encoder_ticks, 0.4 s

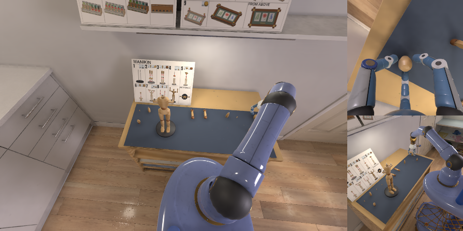R joints 31 69 -8 53 8 59 -135, 574 -351 39, 0 0 -100, -13 99 0, 40, tips 0 -27 146, 24 13 147, -25 15 146. Torso joints 577. Base. Camera 12 157 790, 57 5 -82, 9 -100 0
2401,2830,1961,2648,2142,2720,508,40,0,-27,146,24,13,147,-25,15,146,577,0,0,2048

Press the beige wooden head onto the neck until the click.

2401,2830,1961,2648,2142,2720,508,27,0,-20,146,18,10,147,-20,12,146,577,0,0,2048
